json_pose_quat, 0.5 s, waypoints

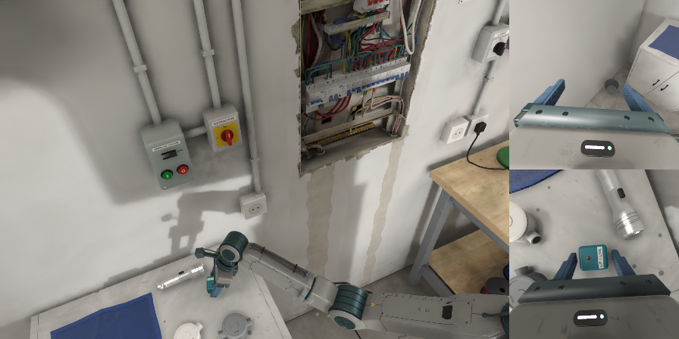R 855 -242 38, 38 20 -90, 46 -89 -1, 66. L 504 707 522, 76 12 -64, -6 -97 -25, 110. Camera 414 234 1103, 33 -65 -68, -92 -38 -9
{"right": {"position": [0.855, -0.242, 0.038], "rotation": [0.054, -0.948, -0.231, -0.212], "gripper": 0.066}, "left": {"position": [0.504, 0.707, 0.522], "rotation": [0.101, -0.902, 0.081, -0.411], "gripper": 0.110}}

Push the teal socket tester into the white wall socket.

{"right": {"position": [0.856, -0.242, 0.037], "gripper": 0.026}, "left": {"position": [0.504, 0.707, 0.521], "rotation": [0.102, -0.902, 0.081, -0.411]}}
